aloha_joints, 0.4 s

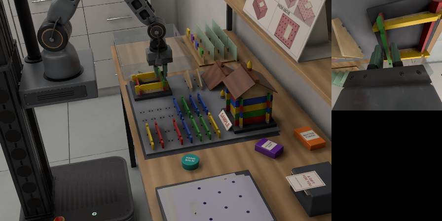R joints 9 28 122 0 30 -100, 436 -60 75, 1 0 -100, -100 -1 -1, 22. Torso joints 471. Base. Camera 224 -1614 890, 12 84 -53, 98 -18 -7
[0.158, 0.484, 2.127, -0.004, 0.523, -1.740, 0.24, 0.471, 0.000, 0.000, 0.000]

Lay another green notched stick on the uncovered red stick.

[0.278, 0.481, 2.023, -0.001, 0.631, -1.862, 0.24, 0.471, 0.000, 0.000, 0.000]
